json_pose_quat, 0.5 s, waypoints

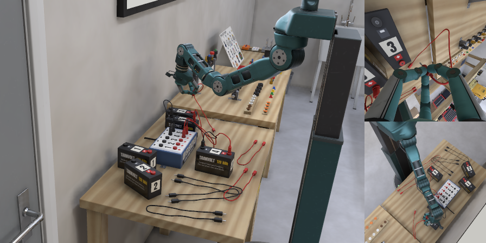R 525 -321 195, -29 -52 -80, -61 -54 58, 5, tips 0 -5 150, 12 7 151, -12 7 151. Base. Camera 19 1632 888, 25 -89 -39, -95 -30 6
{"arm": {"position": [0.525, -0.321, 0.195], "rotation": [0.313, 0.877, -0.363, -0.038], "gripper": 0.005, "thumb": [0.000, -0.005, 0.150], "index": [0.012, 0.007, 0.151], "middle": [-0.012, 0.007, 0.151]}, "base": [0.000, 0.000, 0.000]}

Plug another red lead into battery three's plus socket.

{"arm": {"position": [0.514, -0.283, 0.148], "rotation": [0.382, 0.860, -0.308, -0.138], "gripper": 0.000, "thumb": [0.000, -0.004, 0.150], "index": [-0.007, 0.003, 0.141], "middle": [0.006, 0.003, 0.141]}}
